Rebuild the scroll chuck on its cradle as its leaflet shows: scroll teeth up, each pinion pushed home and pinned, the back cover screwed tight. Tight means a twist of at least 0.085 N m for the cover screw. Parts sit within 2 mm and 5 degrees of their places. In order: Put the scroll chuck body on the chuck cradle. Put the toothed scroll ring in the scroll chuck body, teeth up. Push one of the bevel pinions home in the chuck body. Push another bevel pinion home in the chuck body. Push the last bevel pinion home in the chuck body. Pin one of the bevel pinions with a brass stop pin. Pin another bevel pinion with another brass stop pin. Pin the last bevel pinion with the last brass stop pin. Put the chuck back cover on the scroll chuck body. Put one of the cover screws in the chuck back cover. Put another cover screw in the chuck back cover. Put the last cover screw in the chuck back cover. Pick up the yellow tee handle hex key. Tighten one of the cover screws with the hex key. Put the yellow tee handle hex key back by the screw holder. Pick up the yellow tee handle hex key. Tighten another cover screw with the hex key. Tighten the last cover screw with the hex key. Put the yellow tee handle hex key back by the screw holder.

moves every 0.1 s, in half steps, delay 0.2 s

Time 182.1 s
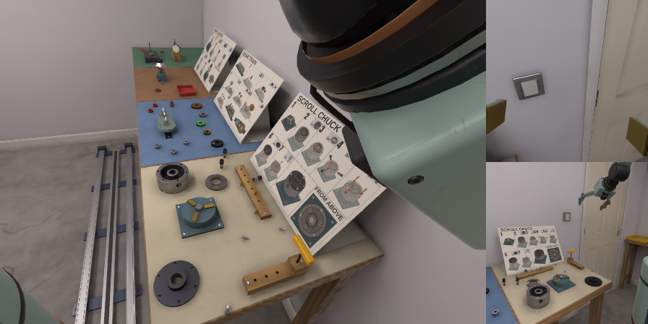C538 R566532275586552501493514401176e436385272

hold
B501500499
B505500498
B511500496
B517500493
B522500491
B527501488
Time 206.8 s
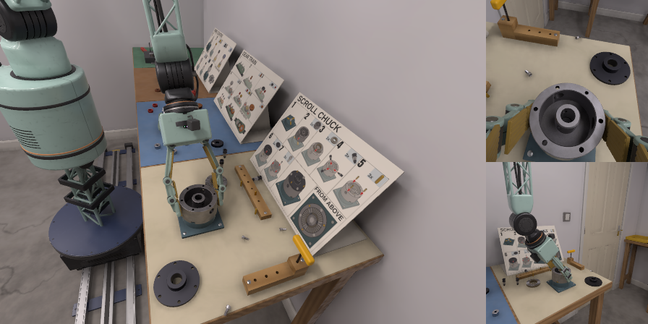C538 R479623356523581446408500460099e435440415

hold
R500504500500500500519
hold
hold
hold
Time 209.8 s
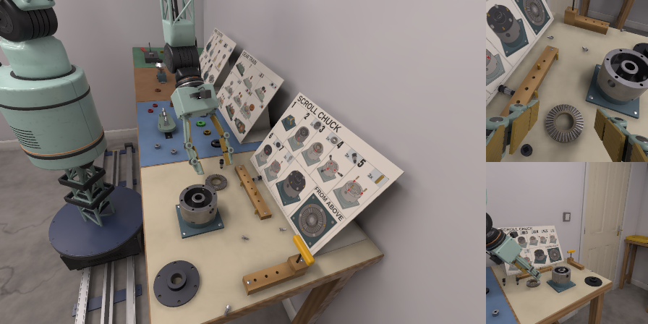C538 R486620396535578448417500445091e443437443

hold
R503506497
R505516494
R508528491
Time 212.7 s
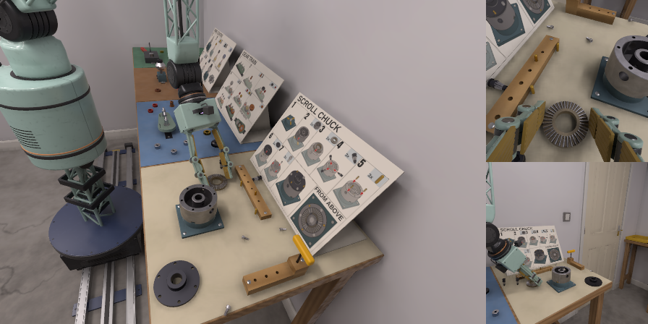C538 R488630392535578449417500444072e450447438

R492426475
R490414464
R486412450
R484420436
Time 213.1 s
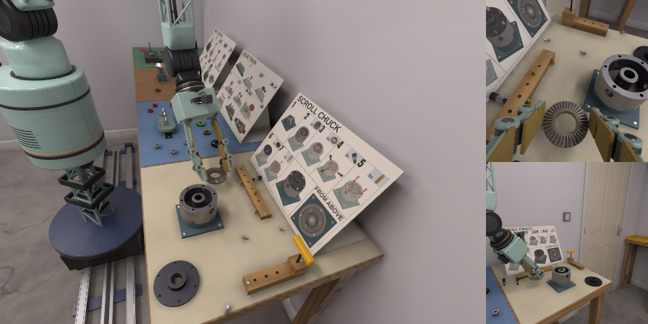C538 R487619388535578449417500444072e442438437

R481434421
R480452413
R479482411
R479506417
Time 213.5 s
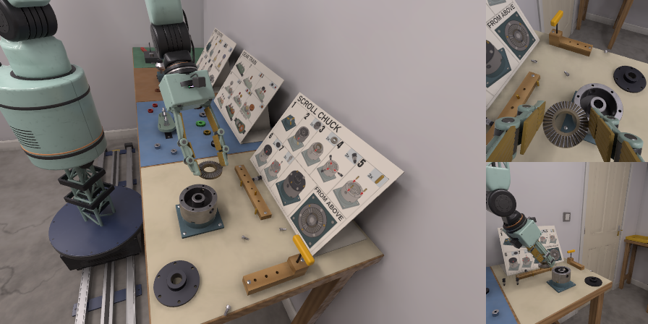C538 R483604375535579449417501444072e426424431

R484524433
R488532454
R493526477
R498518490
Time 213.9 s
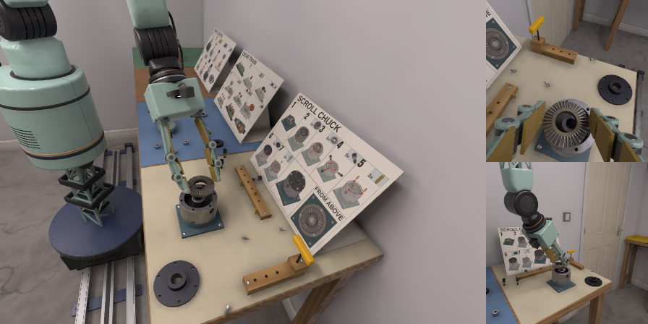C538 R479605359535579450417501444072e421424419

hold
R500500500
hold
hold
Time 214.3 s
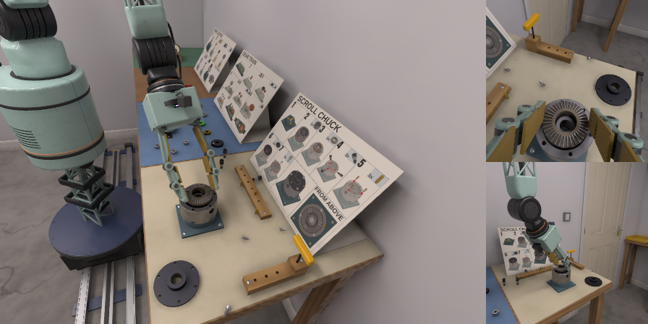C538 R479609357535578449417500444072e423428415

R500502500
R498506499502500501500
R500510500
R500512500
hold
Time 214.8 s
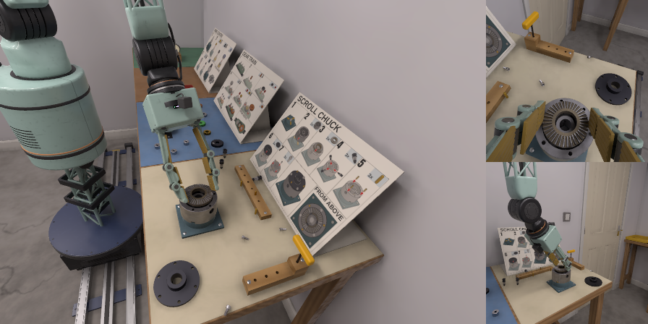C538 R479610357535579449417500444072e424429415

hold
hold
R500502500501500498510
R500502500501500498509
hold
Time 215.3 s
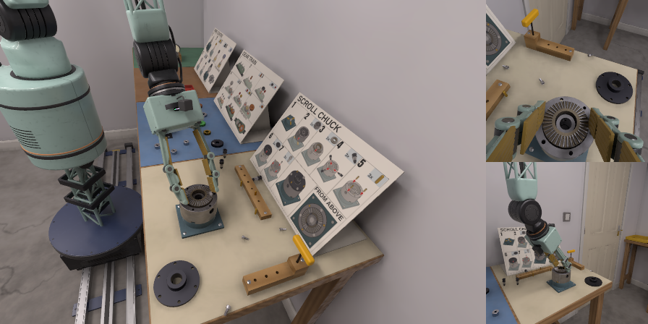C538 R479611357535579449417500444072e425430414

R500502500500500500500
hold
hold
R500494500
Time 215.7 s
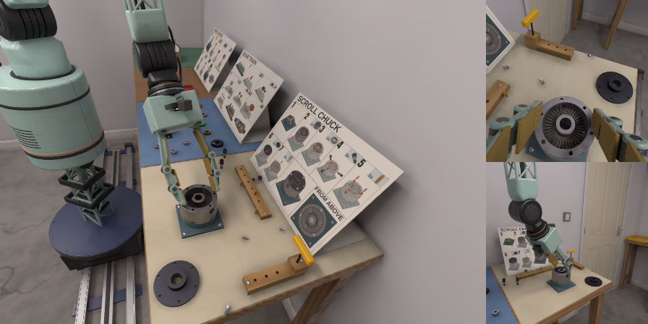C538 R479611357535579449417501444081e425430414

R500488500
R501480508498500499500
R502478520497502497495
R505482542493504497500
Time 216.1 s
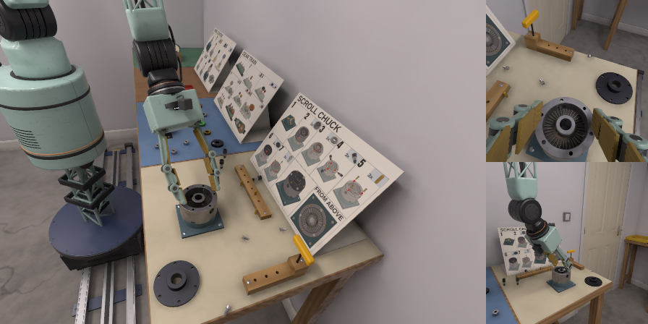C538 R479610357535579449417501444081e424429415

R507490565491504495486
R512502587487506494500
R512512600483508492486
R515516607482508491500
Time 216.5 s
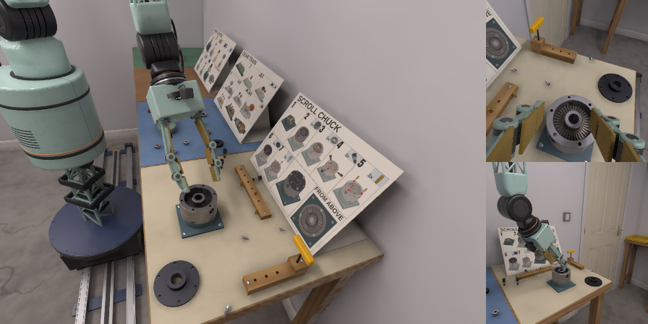C538 R480606365536576446416501445068e426427422

R513518605482508491485
R514516604483508492500
R513518605483508492500
R513518605482508491493
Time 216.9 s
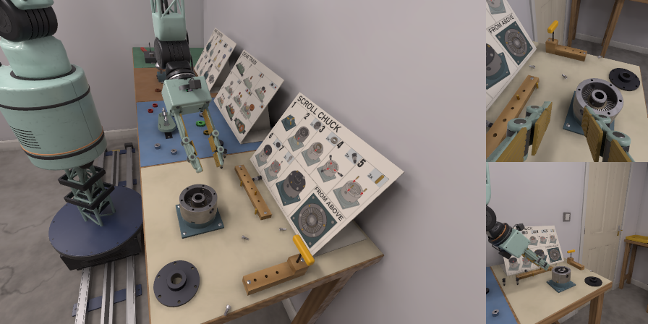C538 R483608385538567436414500450045e440434442

R515520607482508491500
R515520597483508492500
R513520577487508494500
R508518550490506497500
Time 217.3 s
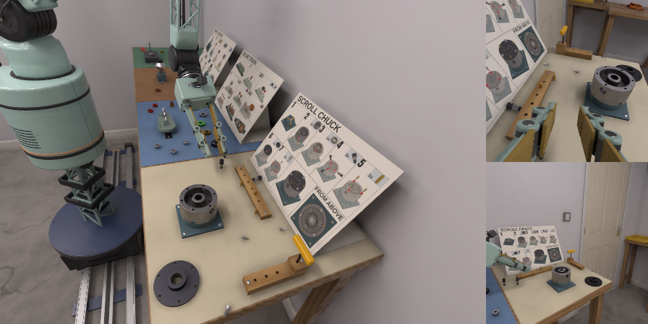C538 R486612406538557427411501454036e453445468

R507516526
R502510510498500499497
R502504501500500500497
hold
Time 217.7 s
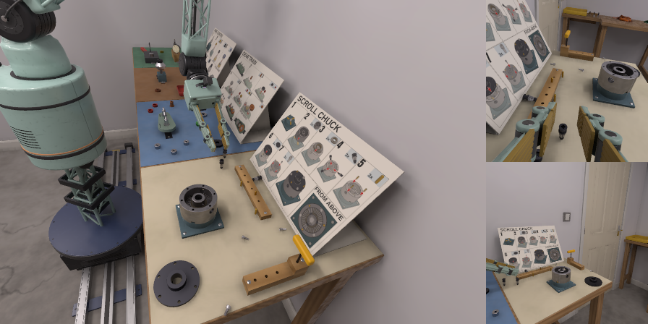C538 R488615418537550422409500458036e459455484

R500500500500500500500
hold
hold
hold
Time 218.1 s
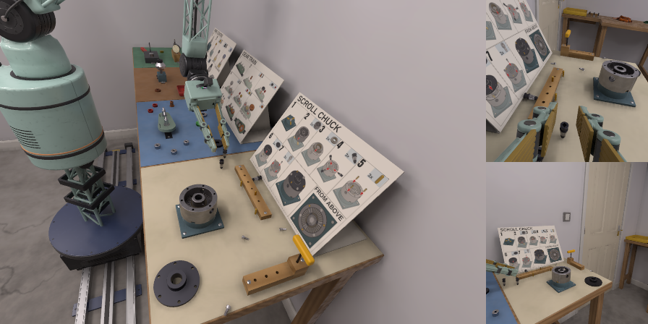C538 R488616418537550422409500458033e460455485

R504510495
R506522489
R508536483
R509540482
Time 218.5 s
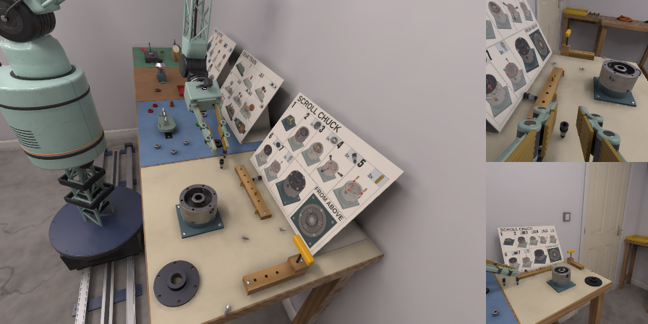C538 R488617418537550422409500458033e460456484

R507534485
R505520491
R503508497
hold
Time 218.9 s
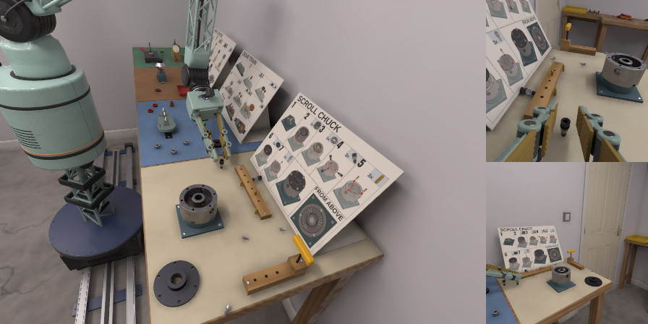C538 R490625414536550421409500458033e465464481

hold
hold
R500500500500500500467
hold
hold
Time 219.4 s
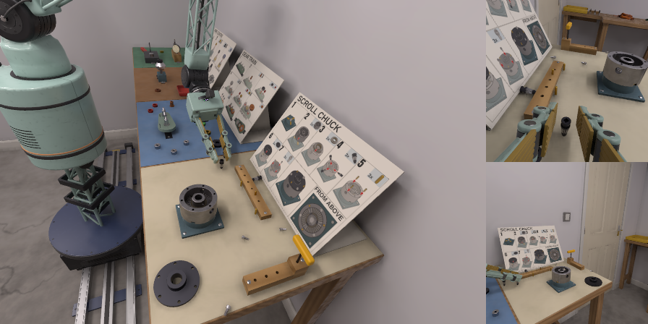C538 R490625414537550422409500458033e465465481

hold
hold
hold
hold
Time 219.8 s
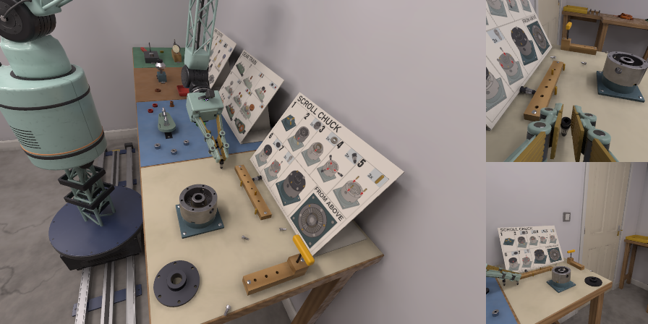C538 R490625414537550422409500458014e465465481

hold
R500494500
R500482500
R500462497502500501500
R501444493503500503500
R501424486505500507500
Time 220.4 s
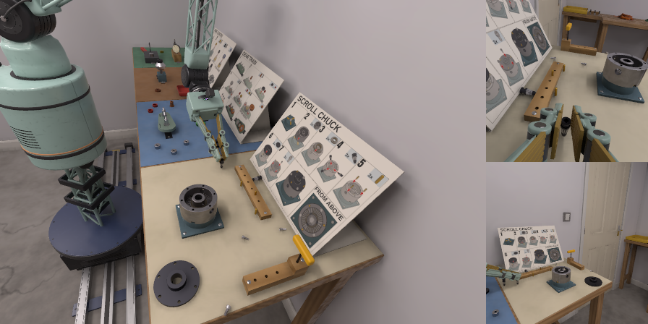C538 R490624414537550422409500458014e465463481

R502412478505502509500
R504418470510502513500
R507434459513502518500
R508460448518502525500
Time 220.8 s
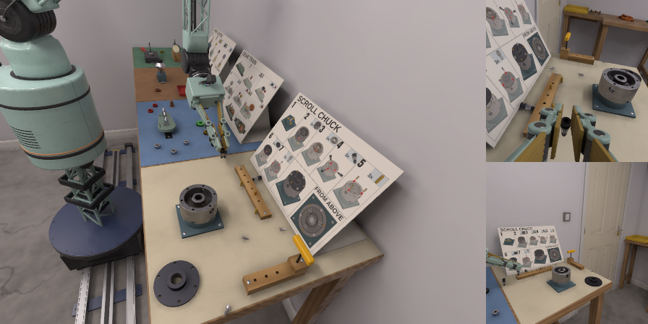C538 R490609411535554423410498457014e454446476

R511478442522502527500
R511490442522502527500
R511492445523500526500
R510494449520500523500
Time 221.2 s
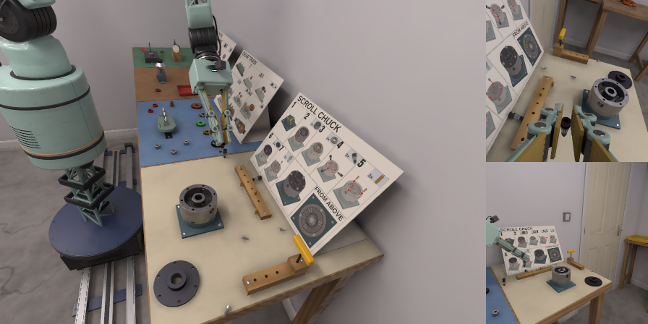C538 R492600402524567429410488458014e440430464

R510496452518500522500
R511498455517500521500
R509498453517500521500
R508498452518500522500
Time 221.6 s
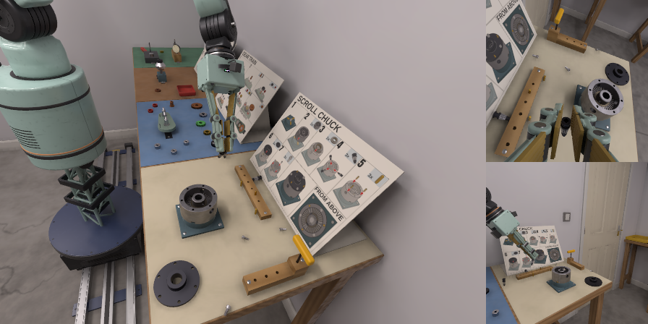C538 R494599391510579440413478457014e434426452

R510498452518500522500
R510498449517500524500
R510498446517500527500
R512500440519500528500
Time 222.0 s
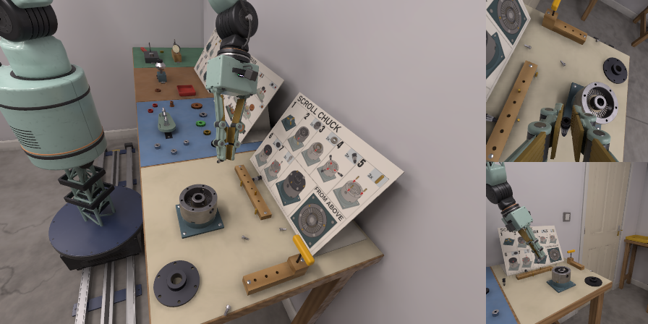C538 R496598381497587451416471454014e434428441

R514502437522502530500
R514502434523502532500
R514504434523500532500
R513504433521500532500
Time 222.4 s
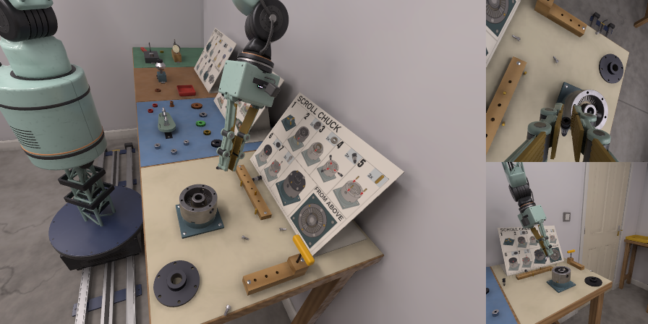C538 R498598370479591464423462449014e439437429

R511504432521500532500
R511506435519500531500
R509508438517502529500
R508512445516500528500
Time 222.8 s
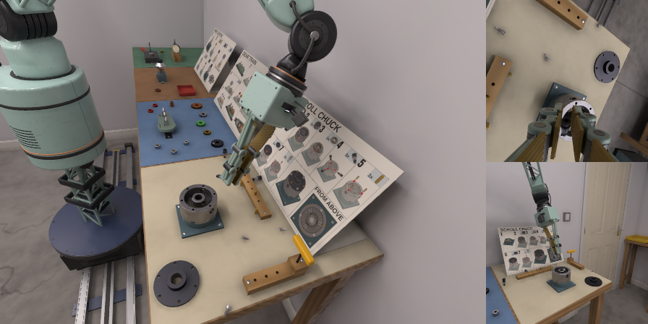C538 R501598356459589481432456442014e448456414

R508526452513500526500
R505540458510500523500
R502562466507500521500
R498580473505498517500
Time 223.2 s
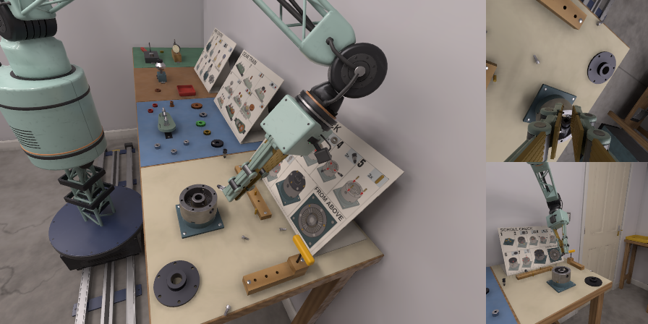C538 R503600345444583494439454436014e456482401

R495582483503498512500
R491566492
R490540500499498504500
R492518504
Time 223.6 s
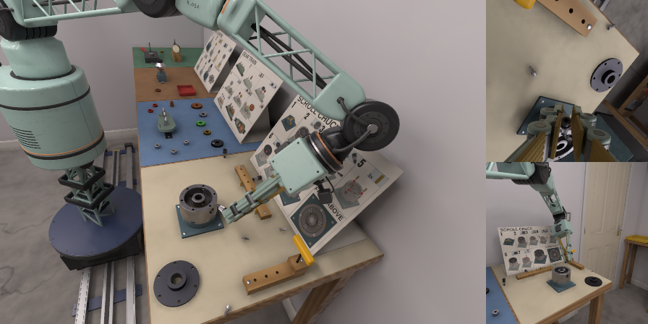C538 R504614339435576499444451433014e462508395

R496504505
hold
R500500500
hold
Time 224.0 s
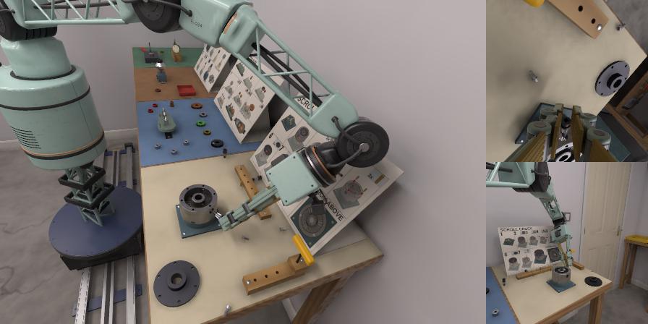C538 R502619340434575498446450433014e462512395

hold
R497500500
R495500503
R492500507
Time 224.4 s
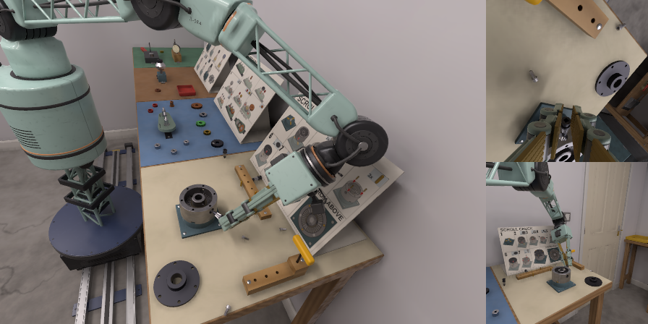C538 R502619340434575498445450433014e462511395

R487500510
R483500515
R480498515501502498500
R483498515
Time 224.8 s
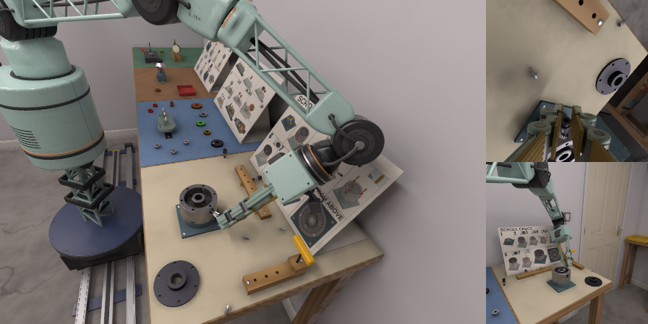C538 R500619341434575498446450433014e462508395

R484500513
R488498511
R491498508500500500500
R493500505
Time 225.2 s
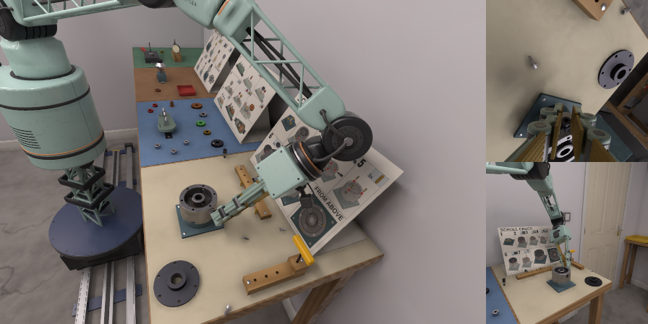C538 R496619344434575498445450433014e460501396

hold
R499498502
hold
hold
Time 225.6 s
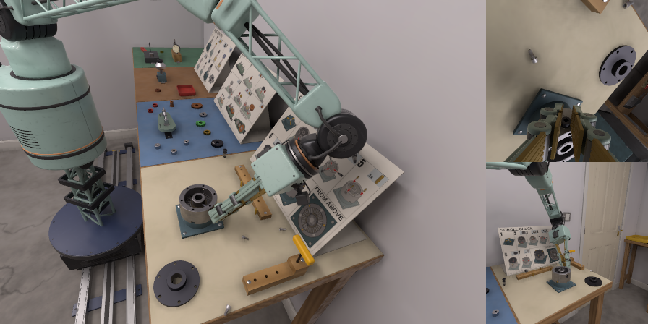C538 R495619345434575498445450433014e460499397

R500500500500500500510
R500500500500500500507
hold
hold
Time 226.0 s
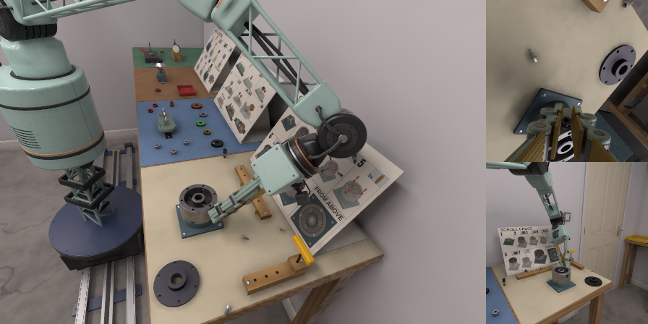C538 R495619345434575498445450433014e460498397

hold
R503500497
R508502493
R510502490
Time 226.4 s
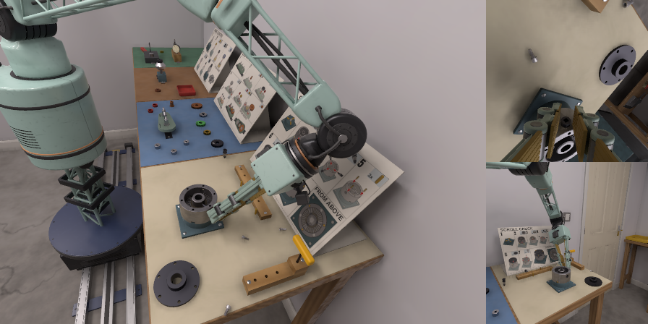C538 R495619345434575498445450433021e460498397

R510502490
R506502492
hold
hold
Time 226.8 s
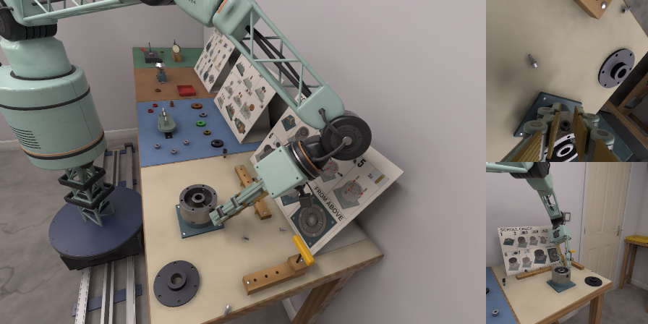C538 R497619344434575498445450433021e460501396

R500500500500500500478
hold
R500500500
hold
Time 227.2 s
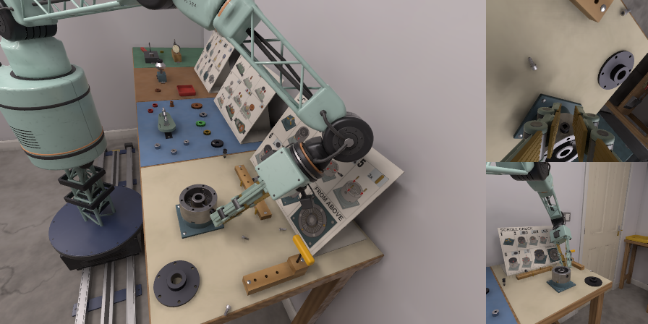C538 R497620343434575499445450433021e461503396

hold
hold
hold
R499500502
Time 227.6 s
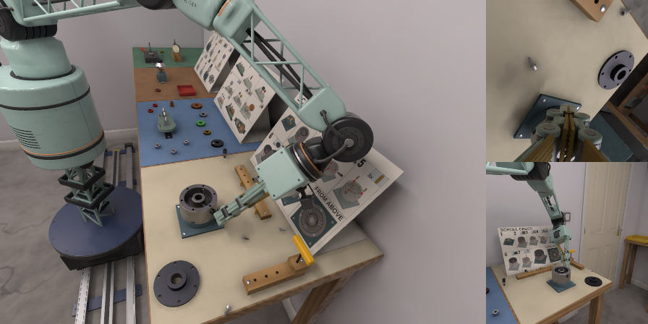C538 R497620343434575499445450433000e461503396

R496500505
R492500507
R491500508
R491500508
R491500508
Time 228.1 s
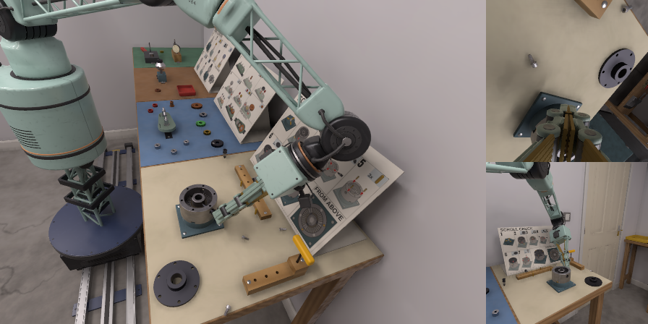C538 R496620344434575498445450433000e460501396

R492500507
R495498503
hold
hold
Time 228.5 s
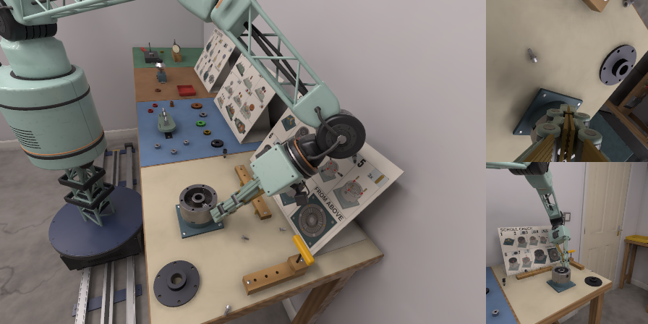C538 R495620345434575498445450433000e460498397

R501496498
R507492495
R513484500497500497500
R514480508495500493500
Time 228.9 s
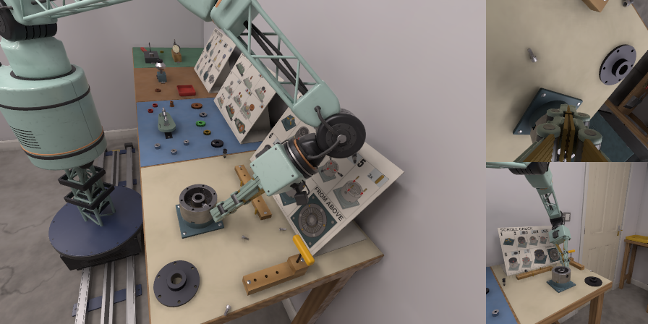C538 R495619345434575498445451433000e460498397

R509472530491498485500
R505472548489498478510
R499468566486500473507
R498472570485500470500
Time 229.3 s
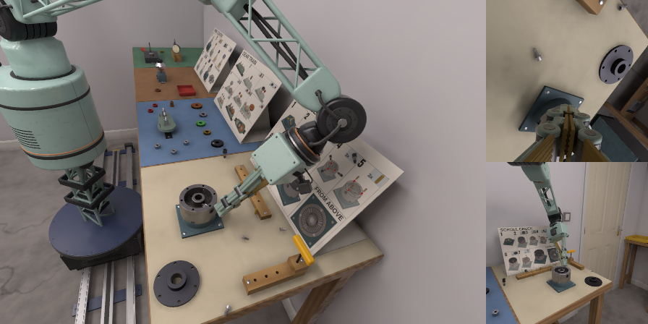C538 R497615349439579495442451435000e459491400

R493476576484500469509
R492478583483500466500
R492482591485498465510
R490486592485498465500
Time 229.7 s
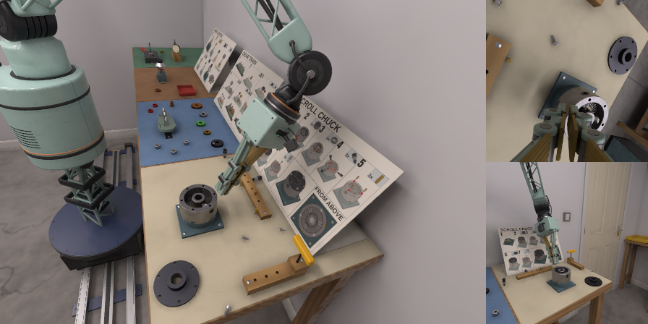C538 R496610364456588484433455440004e452464413

R492494591485500465505
R492496591483500466500
R491498588485500468505
R493498579487500472500
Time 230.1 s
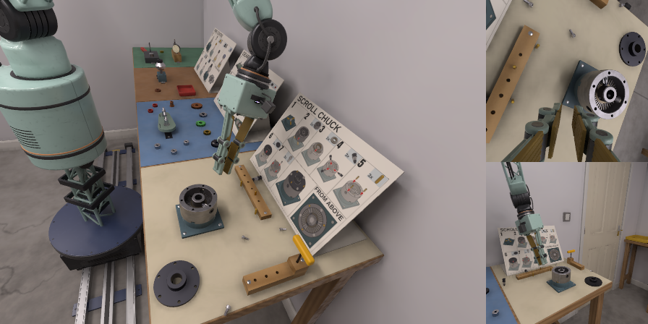C538 R494609382479593470424465445019e442441430

R492500568489500476504
R494500562490500477500
R493502556491500480500
R494502552489500481500
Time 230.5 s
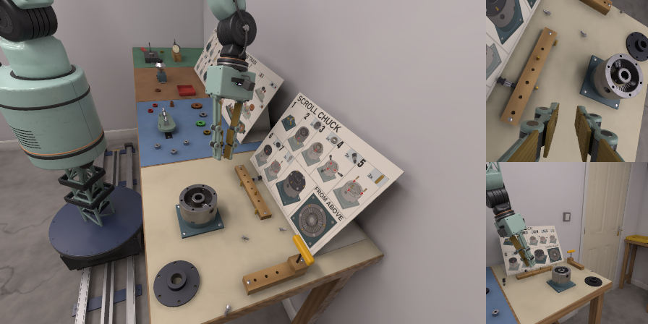C538 R493608398497592460419475448028e437430444

R496504550491500483503
R494504552489500481500
R494506552491500480500
R496510553489500481500
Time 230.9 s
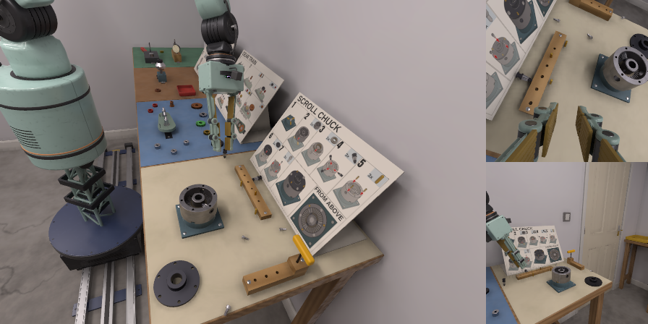C538 R492609409510588453416482449032e436427455

R495510555489500481500
R495514560489500478500
R496516563488498477500
R497518559488498477500
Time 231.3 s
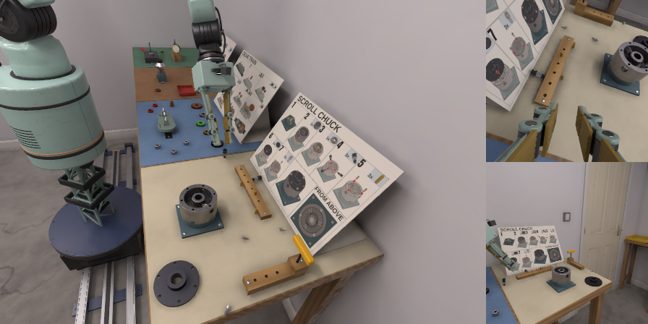C538 R491611420522581446414490450031e438428466

R498520550488500480503
R499518533493500487500
R500514516495500493500
hold
